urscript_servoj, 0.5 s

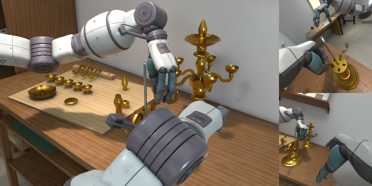R joints 28 44 34 112 85 -79 -9, 603 -498 277, 29 43 -86, 88 23 41, 119, tips 21 -14 152, 30 130 154, 6 130 155. L joints 90 9 -52 76 84 -85 -36, 739 -173 223, -9 -4 -100, 7 100 -5, 3, tips 22 -46 153, 33 -69 155, 9 -70 154. Torso joints 470. Base. Camera 236 -939 664, 44 79 -42, 86 -50 -3
servoj([0.4852, 0.7755, 0.6003, 1.9580, 1.4799, -1.3716, -0.1567]) # right
rq_move(0) # right
set_thumb([0.021, -0.014, 0.152]) # right
set_index([0.030, 0.130, 0.154]) # right
set_middle([0.006, 0.130, 0.155]) # right
servoj([1.5689, 0.1497, -0.9042, 1.3272, 1.4691, -1.4865, -0.6229]) # left
rq_move(249) # left
set_thumb([0.022, -0.046, 0.153]) # left
set_index([0.033, -0.069, 0.155]) # left
set_middle([0.009, -0.070, 0.154]) # left
set_torso([0.470])
set_base([0.000, 0.000, 0.0000])

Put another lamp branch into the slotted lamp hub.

servoj([1.5600, 0.1484, -0.8962, 1.3218, 1.4782, -1.4800, -0.6407]) # left
rq_move(255) # left
set_thumb([0.024, -0.060, 0.148]) # left
set_index([0.032, -0.062, 0.152]) # left
set_middle([0.008, -0.063, 0.151]) # left
set_base([0.000, 0.000, -0.0001])
